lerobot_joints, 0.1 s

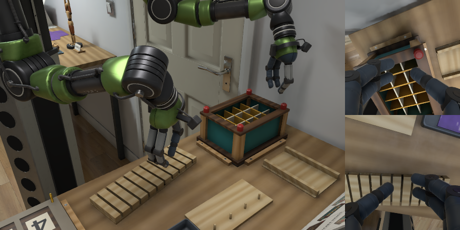R joints 13 1 107 39 -103 104, 466 -246 133, -3 -4 -100, -27 -96 4, 25, tips 0 -21 145, 12 20 146, -12 21 146. L joints -4 36 64 31 -78 122, 706 123 175, -2 5 -100, 48 -87 -5, 23, tips 0 20 145, 12 -20 147, -12 -20 147. Torso joints 845. Base. Camera 658 -795 566, -26 83 -49, 96 29 -2
{"right_j1.pos": 12.8, "right_j2.pos": 0.5, "right_j3.pos": 107.2, "right_j4.pos": 38.7, "right_j5.pos": -102.8, "right_j6.pos": 104.1, "right_grip.pos": 20, "right_thumb_x.pos": 0.0, "right_thumb_y.pos": -21.4, "right_thumb_z.pos": 145.3, "right_index_x.pos": 11.5, "right_index_y.pos": 20.4, "right_index_z.pos": 146.1, "right_middle_x.pos": -11.5, "right_middle_y.pos": 21.3, "right_middle_z.pos": 146.5, "left_j1.pos": -4.4, "left_j2.pos": 35.6, "left_j3.pos": 63.8, "left_j4.pos": 30.8, "left_j5.pos": -78.3, "left_j6.pos": 122.5, "left_grip.pos": 18, "left_thumb_x.pos": 0.0, "left_thumb_y.pos": 19.7, "left_thumb_z.pos": 144.9, "left_index_x.pos": 11.5, "left_index_y.pos": -19.8, "left_index_z.pos": 146.6, "left_middle_x.pos": -11.5, "left_middle_y.pos": -20.1, "left_middle_z.pos": 146.7, "t1.pos": 845.0, "forward.pos": 0.0, "left.pos": 0.0, "turn_left.pos": 0.0}

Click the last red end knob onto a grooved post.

{"right_j1.pos": 12.8, "right_j2.pos": 0.5, "right_j3.pos": 107.2, "right_j4.pos": 38.7, "right_j5.pos": -102.8, "right_j6.pos": 104.1, "right_grip.pos": 20, "right_thumb_x.pos": 0.0, "right_thumb_y.pos": -21.1, "right_thumb_z.pos": 144.9, "right_index_x.pos": 11.5, "right_index_y.pos": 20.9, "right_index_z.pos": 146.0, "right_middle_x.pos": -11.5, "right_middle_y.pos": 21.7, "right_middle_z.pos": 146.4, "left_j1.pos": 0.1, "left_j2.pos": 25.1, "left_j3.pos": 84.6, "left_j4.pos": 31.7, "left_j5.pos": -89.7, "left_j6.pos": 124.3, "left_grip.pos": 31, "left_thumb_x.pos": 0.0, "left_thumb_y.pos": 28.6, "left_thumb_z.pos": 145.0, "left_index_x.pos": 11.5, "left_index_y.pos": -28.2, "left_index_z.pos": 146.3, "left_middle_x.pos": -11.5, "left_middle_y.pos": -27.0, "left_middle_z.pos": 146.5, "t1.pos": 845.0, "forward.pos": 0.2, "left.pos": 0.0, "turn_left.pos": 0.0}
